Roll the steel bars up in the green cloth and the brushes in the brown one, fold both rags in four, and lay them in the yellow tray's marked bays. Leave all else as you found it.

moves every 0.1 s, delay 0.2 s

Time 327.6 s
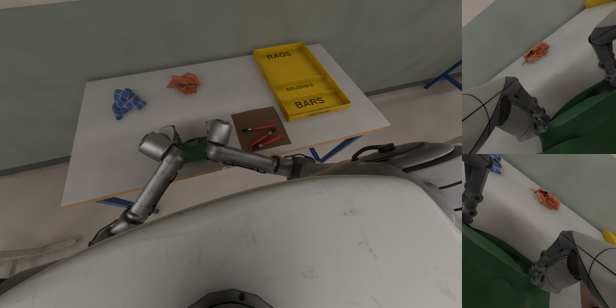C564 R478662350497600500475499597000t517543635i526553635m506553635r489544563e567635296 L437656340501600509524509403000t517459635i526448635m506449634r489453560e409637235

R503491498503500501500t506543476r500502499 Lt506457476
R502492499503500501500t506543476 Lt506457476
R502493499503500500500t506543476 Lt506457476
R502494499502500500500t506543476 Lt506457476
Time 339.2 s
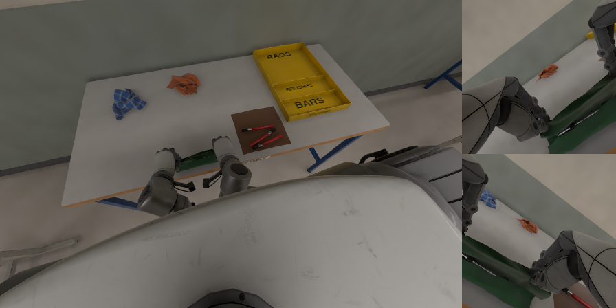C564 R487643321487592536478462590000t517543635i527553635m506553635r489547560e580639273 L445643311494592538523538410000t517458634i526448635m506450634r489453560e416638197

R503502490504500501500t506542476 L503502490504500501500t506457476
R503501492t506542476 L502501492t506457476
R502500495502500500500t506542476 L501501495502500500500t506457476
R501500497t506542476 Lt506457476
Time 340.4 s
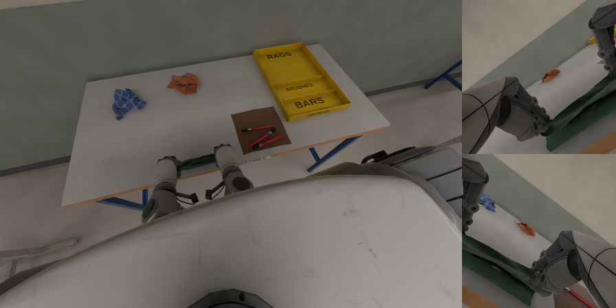C564 R488645316486590542478456587000t517543635i526553635m506552635r489547560e584639269 L447645306493590544522544413000t517458634i526448635m506450634r489453560e418635187

R503509491502500500500t506542476 L502509491502500501500t506457476
R503510492502500500500t506543476 L502510492502500500500t506457476
R502511493502500501500t506543476e508497499 L502511493502500500500t506457476
R502511494502500501500t506542476 L502511494502500500500t506457476
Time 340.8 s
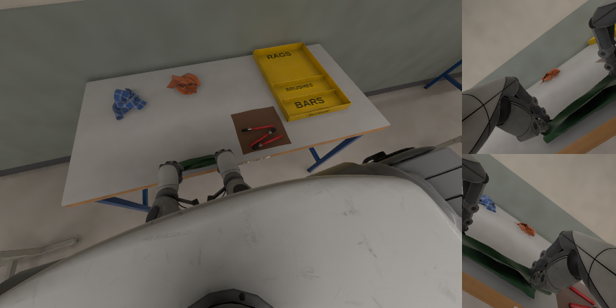C564 R489649313486588545478453586000t517543635i526553635m506552635r489547560e586638266 L447649303492588546522547415000t517458634i526448635m506450634r489453560e419633181

R502511494502499501500t506542475 L501512494502500501500t506457476e499495491
R502511494502499500500t506542475 L501512495502500501500t506457476e499496491
R501512496502500500500t506543476 L501511496503501501500t506457476
R501512497502500501500t506542476 L501512496t506457476
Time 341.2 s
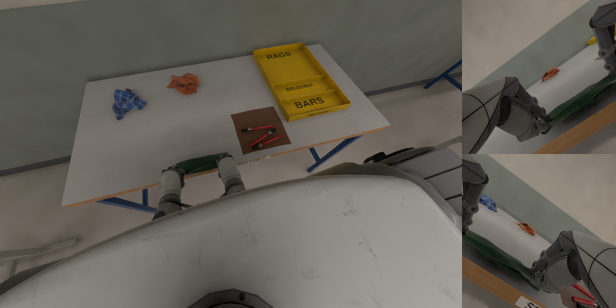C564 R489654311484587547478450584000t517543635i526553635m506552634r489547560e589637265 L448654301491587549522550416000t517458634i526448635m506450634r489453560e420631177

R501512497502500501500t506542476 L501512497502500500500t506457476
R502510498t506542475 L501510498502500500500t506457476
R501508499501500500500t506543475 L500508498t506457476
R500505499t506543475 L500505498501500500500t506457476
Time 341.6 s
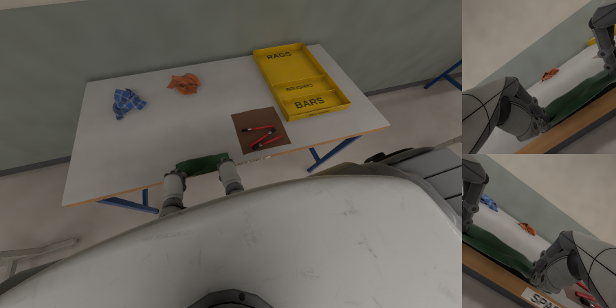C564 R490659310484585550479448583000t517543635i526553635m506552634r489547560e590637264 L448659300491585552521552417000t517458634i526448635m506450634r489453560e421630174

Rt506542475 L500502499t506457476
Rt506542475 Lt506457476
Rt506542475 Lt506457476
Rt506542476 Lt506457476
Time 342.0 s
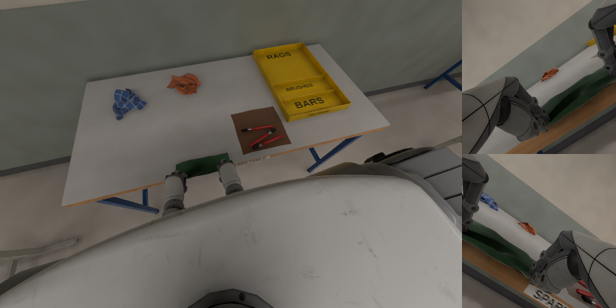C564 R490661310484585550479447582000t517543635i526553635m506552634r489547560e590637264 L448661300491585552521553418000t517458634i526448635m506450634r489453560e421630174

Rt506542476 Lt506457476
Rt506542476 Lt506457476
R501499499t505539478i493480490m498484489 Lt505461479i493519491m498515491r500501500
R501499498t501517492i498499499m500502498r500498504 L500500498t501483492i499499500m500497499r500502504
R501499497t496483500i501524502m501527501r500499505 L501499497t496516500i501476502m501473502r500501505
R501499497t495467500i501535500m500532501r500497508 L501499497t495531500i500466501m500461502r500503508
R501499497t494460500i499531499m500530501r500499506 L501499497t494537500i500465498m500464501r500501506
R501499497t496477499i498520498m499519500r500499505 L501499497t496522500i498480498m500480500r500501505
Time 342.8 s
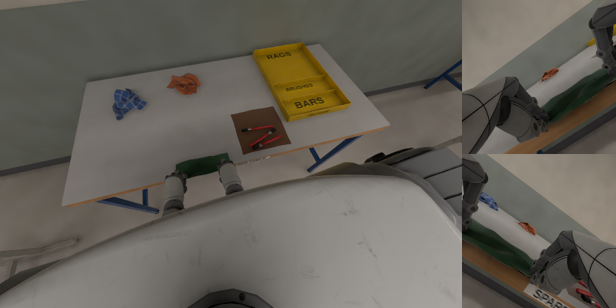C564 R490660310484585550479447582009t517540633i526565637m507566635r489545564e591637264 L448660299491585552521553418008t517461633i527437637m507435635r489455564e421630173

R501499496t499493499i499507499m500509500r500499503 L501499497t499507499i499491499m500494500r500500503
R501499496r500499502 L501499497
R501499497 L501499496t500499500
R501499497 L501499496
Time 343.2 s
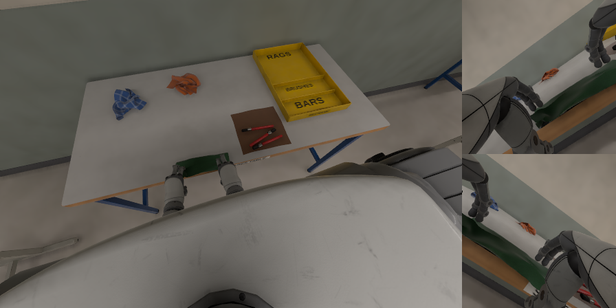C564 R490660308484585550479447582066t512509634i525591635m507592635r489543571e591637263 L449660298491585552521553418066t512491634i525409635m507408636r489456570e422629172

R501499497 L501499497
hold
hold
hold
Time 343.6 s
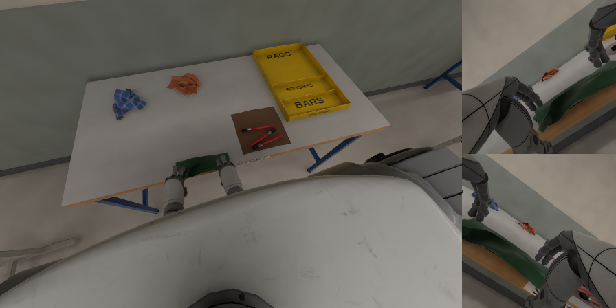C564 R491660307484585550479447582066t512510634i526591635m507592635r489543571e591637262 L449660297491585552521553418065t512490634i525409635m507408636r489456571e422629171

hold
R500498498 L501499498499500500500
R501497496499500500500 L501498496498500500500
R501496493497500499500 L502496494497500500500
R502495491496500499500e499501497 L503494492497500499500
R502494490495500499500 L504494490496500499500
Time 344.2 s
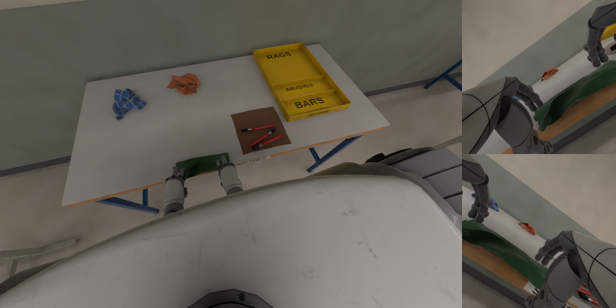C564 R491659306484586549479448583066t512510634i526591635m507592635r489543571e591637261 L449660296491586551521551417065t512490634i525409635m507408636r489456571e422628170

R502494490495500499500 L504493490495500499500
R501493491495500499500 L504492492494500499500
R501492493494500498500 L503492494494500498500
R500490498493500498500 L501490499493499498500
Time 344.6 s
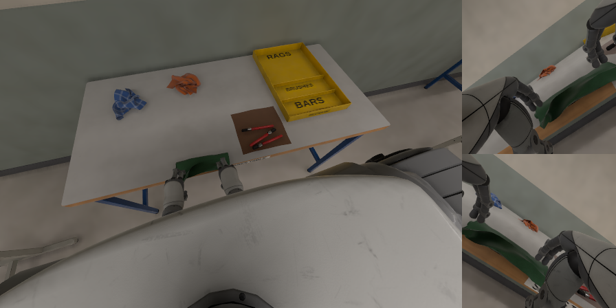C564 R491657302485589543478455586066t512510634i526591635m507592635r489543571e590637258 L451657292492589545522546414065t512490634i525409635m507408636r489456571e422627169

R499489502492501498500 L500489502492499498500
R498488505491501498500 L499488505491500498500
R498488506491500497500 L499488506491500498500
R499488507492500497500 L499487507491500498500
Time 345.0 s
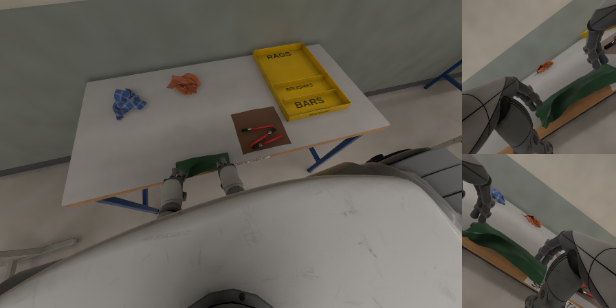C564 R491653301488594533477465591066t512510634i526591635m507592635r489543571e586639257 L451653291495593535524536410065t512490634i525409635m507408636r489456571e423630174

R499489505493500498500 L500488506492500498500
R499490504494500499500 L500491504494500499500
R499493502496500499500 L500494502495500500500
R500496501
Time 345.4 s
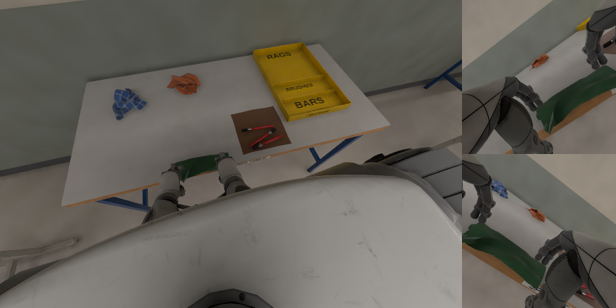C564 R491649303491597522476476594066t512510634i526591635m507592635r489543571e580640258 L451649293498597524524524406065t512490634i525409635m507408636r489456571e424635183

hold
hold
hold
R499502501499500501500e502499505 L501501502500500499500
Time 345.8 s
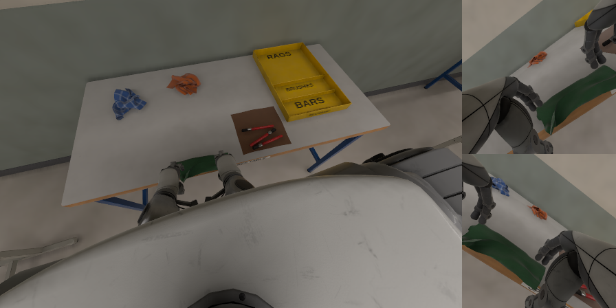C564 R491648304492598520476479595066t512510634i526591635m507592635r489543571e579641258 L451648293498598521524521405065t512490634i525409635m507408636r489456571e424636185

R498505504498499502500e503499506 L503504505499501497500
R497507507497499503500e503499506 L505507509499501496500
R495509508497499503500e503499505 L506509511499501496500
R495509508496500503500e502499505 L506509511499501495500
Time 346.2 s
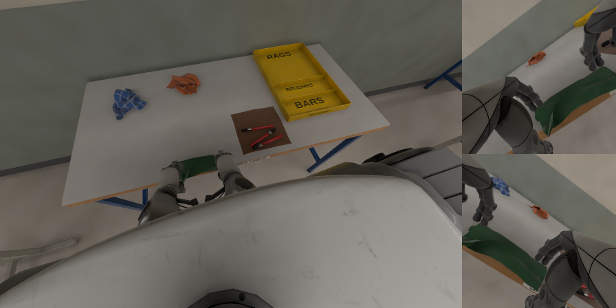C564 R490649305489598517476481595066t512510634i526591635m507592635r489543571e580641260 L452649296501598520524519405065t512490634i525409635m507408636r489456571e424637187

R495509507496500504500 L506510511498500495500
R495509506497499504500 L506509509498500496500
R496509505498499503500 L505509506499500497500
R498509502 L503509502500501498500e496500501
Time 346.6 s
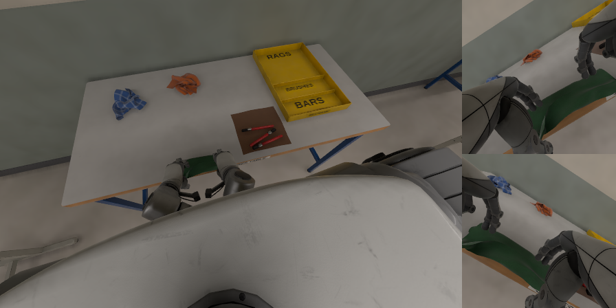C564 R487654308485598511476485596066t512510634i526591635m507592635r489543571e581640262 L455654300508598517524515404065t512490634i525409635m507408636r489456571e425638192

R500509499 L502508499e495498497
R501508496 L501508497e498498495
R502507495 L502507496e500498493
R502506495 L502506494
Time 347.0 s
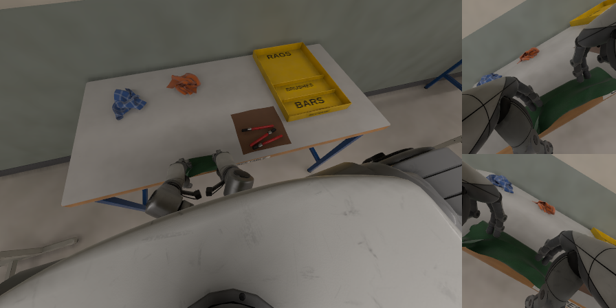C564 R487658308483598510476486596066t512510634i526591635m507592635r489543571e582640261 L456658301510598517524514404065t512490634i525409635m507408636r489456571e424638191

R501505494 L502505493
R501505493 L501505493
R502504493 L501504494
R502503493 L502504493
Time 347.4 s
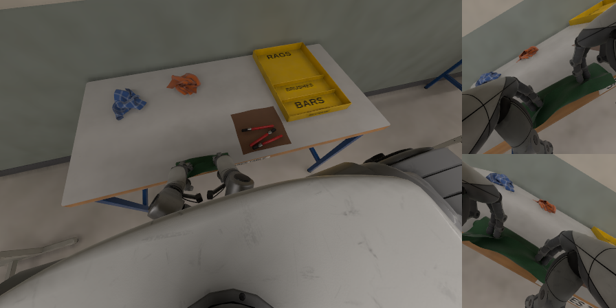C564 R487660306483598510476486596066t512510634i526591635m507592635r489543571e584639259 L456660298510598517524514404065t512490634i525409635m507408636r489456571e424637188

R502503493 L502503492
R502503492 L502503492
R502504492 L502503492
R502504492 L502504492
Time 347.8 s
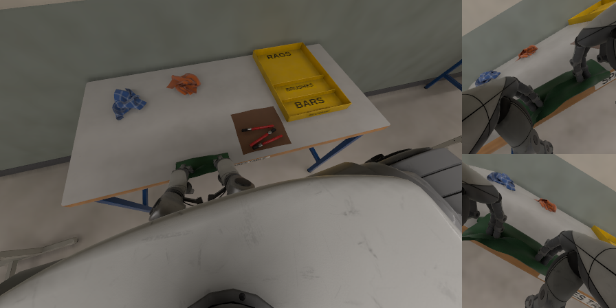C564 R488662303483598510476486596066t512510634i526591635m507592635r489543571e585639257 L457662296510598517524514404065t512490634i525409635m507408636r489456571e424636184

R503504491e505498497 L502504492
R503504491 L503504491
R503505491 L503504490
R502505491 L503505490
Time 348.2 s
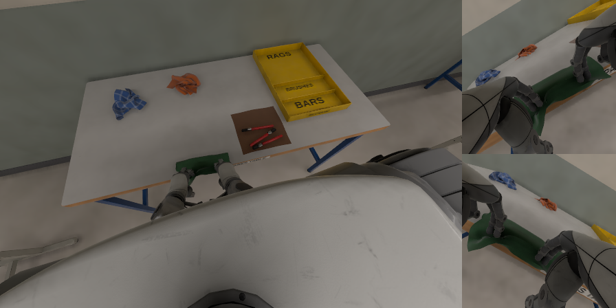C564 R489664300483598511476486596066t512510634i526591635m507592635r489543571e587638255 L458664292510598517524514404065t512490634i525409635m507408636r489456571e425634180

R502504490 L502504491
R502504490 L502504491
R503504491 L503504491
R503504491 L503504490
